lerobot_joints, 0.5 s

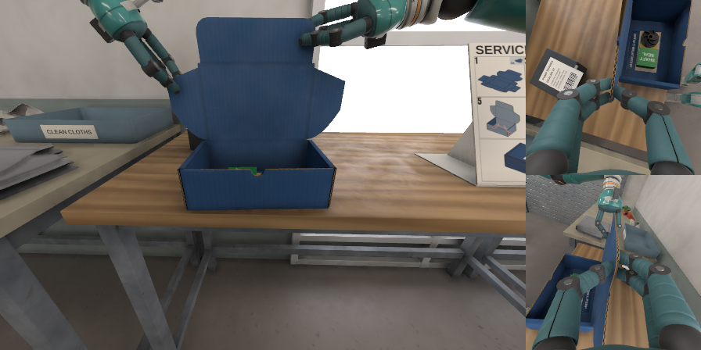R joints 74 52 -26 78 126 -66 7, 609 -84 261, 9 96 -26, 93 1 37, 0, tips 0 -7 143, 12 10 146, -12 6 144. L joints 84 59 -37 84 -87 82 -134, 613 161 186, 19 -50 -85, -98 -14 -14, 0, tips 0 7 143, 12 -7 145, -12 -8 145. Torso joints 416. Base. Head -1 26. Camera 192 -1 198, 90 -1 -44, -2 -100 0
{"right_j1.pos": 74.1, "right_j2.pos": 51.9, "right_j3.pos": -26.1, "right_j4.pos": 77.7, "right_j5.pos": 125.8, "right_j6.pos": -65.6, "right_j7.pos": 7.4, "right_grip.pos": 0, "right_thumb_x.pos": 0.0, "right_thumb_y.pos": -6.9, "right_thumb_z.pos": 143.1, "right_index_x.pos": 11.5, "right_index_y.pos": 10.1, "right_index_z.pos": 145.7, "right_middle_x.pos": -11.5, "right_middle_y.pos": 5.5, "right_middle_z.pos": 144.0, "left_j1.pos": 83.7, "left_j2.pos": 58.6, "left_j3.pos": -36.8, "left_j4.pos": 84.3, "left_j5.pos": -86.9, "left_j6.pos": 82.1, "left_j7.pos": -133.9, "left_grip.pos": 0, "left_thumb_x.pos": 0.0, "left_thumb_y.pos": 6.8, "left_thumb_z.pos": 142.9, "left_index_x.pos": 11.5, "left_index_y.pos": -7.0, "left_index_z.pos": 144.5, "left_middle_x.pos": -11.5, "left_middle_y.pos": -8.1, "left_middle_z.pos": 144.9, "t1.pos": 416.5, "forward.pos": 0.0, "left.pos": 0.0, "turn_left.pos": 0.0, "pan.pos": -0.9, "tilt.pos": 25.9}

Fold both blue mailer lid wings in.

{"right_j1.pos": 56.1, "right_j2.pos": 48.3, "right_j3.pos": -13.8, "right_j4.pos": 95.5, "right_j5.pos": 117.7, "right_j6.pos": -52.3, "right_j7.pos": -34.5, "right_grip.pos": 0, "right_thumb_x.pos": 0.0, "right_thumb_y.pos": 10.7, "right_thumb_z.pos": 132.9, "right_index_x.pos": 11.5, "right_index_y.pos": -9.9, "right_index_z.pos": 135.6, "right_middle_x.pos": -11.5, "right_middle_y.pos": -4.6, "right_middle_z.pos": 138.8, "left_j1.pos": 82.4, "left_j2.pos": 60.3, "left_j3.pos": -36.4, "left_j4.pos": 88.7, "left_j5.pos": -88.1, "left_j6.pos": 80.6, "left_j7.pos": -128.3, "left_grip.pos": 0, "left_thumb_x.pos": 0.0, "left_thumb_y.pos": -11.0, "left_thumb_z.pos": 133.1, "left_index_x.pos": 11.5, "left_index_y.pos": 6.0, "left_index_z.pos": 138.5, "left_middle_x.pos": -11.5, "left_middle_y.pos": 6.9, "left_middle_z.pos": 137.9, "t1.pos": 415.9, "forward.pos": 0.0, "left.pos": 0.0, "turn_left.pos": 0.0, "pan.pos": -0.9, "tilt.pos": 25.9}
